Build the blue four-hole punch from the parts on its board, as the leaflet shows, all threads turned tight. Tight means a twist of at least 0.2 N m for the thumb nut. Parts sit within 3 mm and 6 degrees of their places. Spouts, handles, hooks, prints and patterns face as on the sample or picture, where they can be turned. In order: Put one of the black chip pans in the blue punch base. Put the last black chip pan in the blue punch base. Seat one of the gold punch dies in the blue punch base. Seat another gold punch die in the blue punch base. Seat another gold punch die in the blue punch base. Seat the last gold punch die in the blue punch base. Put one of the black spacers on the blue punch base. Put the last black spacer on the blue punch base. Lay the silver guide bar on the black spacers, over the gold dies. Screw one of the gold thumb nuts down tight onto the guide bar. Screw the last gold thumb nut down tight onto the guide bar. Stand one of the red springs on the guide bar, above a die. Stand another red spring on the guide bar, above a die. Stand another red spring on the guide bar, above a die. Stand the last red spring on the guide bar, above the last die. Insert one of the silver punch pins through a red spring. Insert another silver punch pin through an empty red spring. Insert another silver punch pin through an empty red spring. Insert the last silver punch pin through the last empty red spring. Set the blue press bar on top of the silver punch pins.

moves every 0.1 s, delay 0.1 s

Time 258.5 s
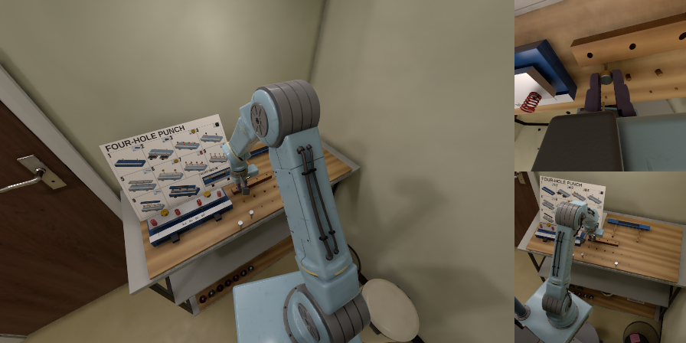C545 R482647373500600500585500552016e511538325 E488545

R500493500
R500484500
R499470500
R496460498
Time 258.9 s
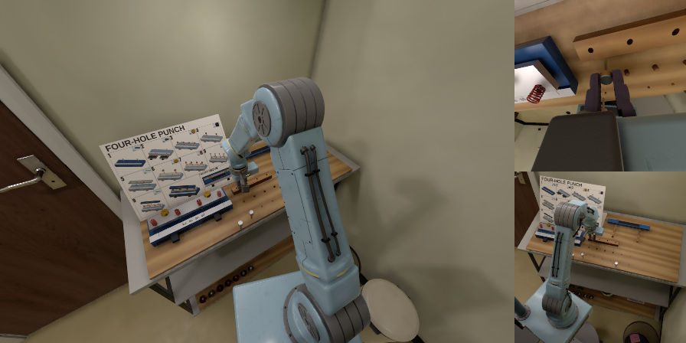C545 R482640373500600500585500552016e512535321 E488545

R485460491
R472467484
R462481477
R457491474
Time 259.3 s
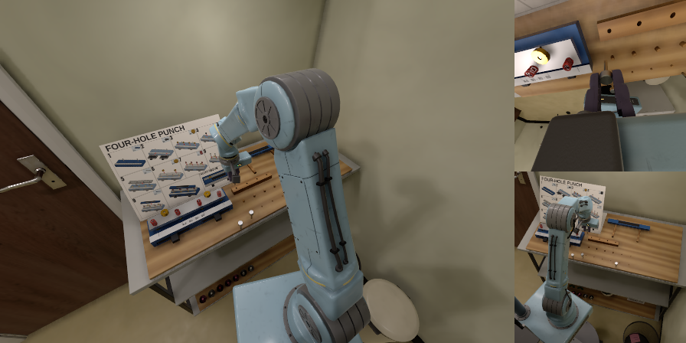C545 R474627368500600500586500552016e513531314 E488545

R455497473
R454498473499500501500
R455498473
R456497473
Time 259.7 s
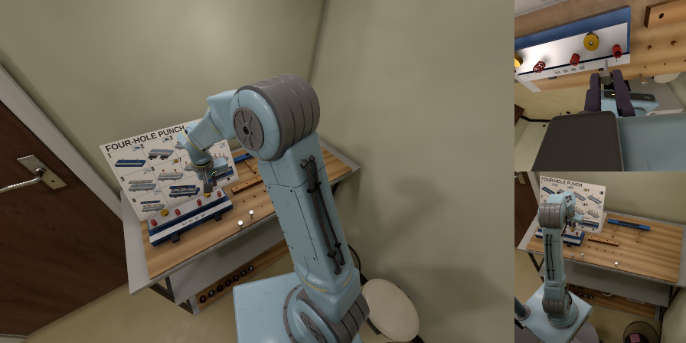C545 R454625356499600499586501552016e505531309 E488545

R455497473
R455497473
R455498473
R455498472499500501500
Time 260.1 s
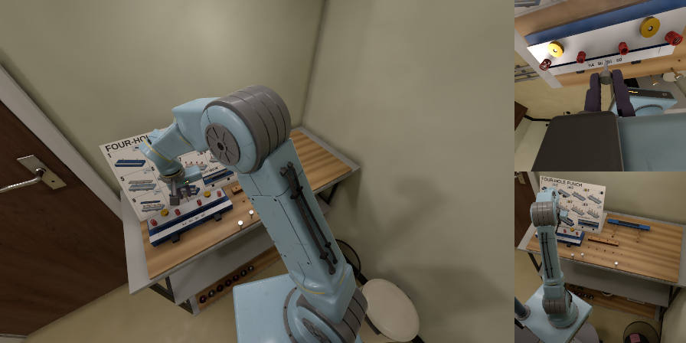C545 R435624344499600499585501552016e496534306 E488545

R456497473
R459498476500500501500
R464500479
R472502483
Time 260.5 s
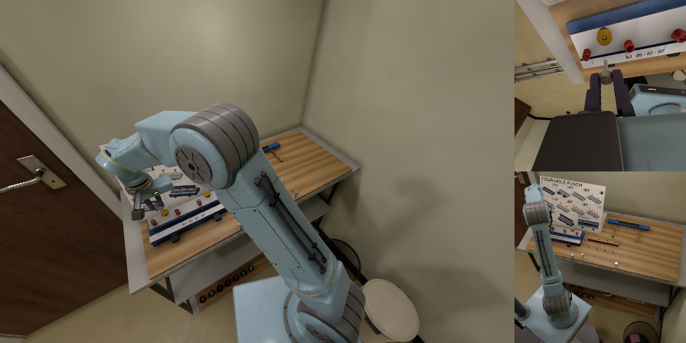C545 R416623333498600499585502552016e485539303 E488545

R485505491
R494507497
R499505499
R500502499
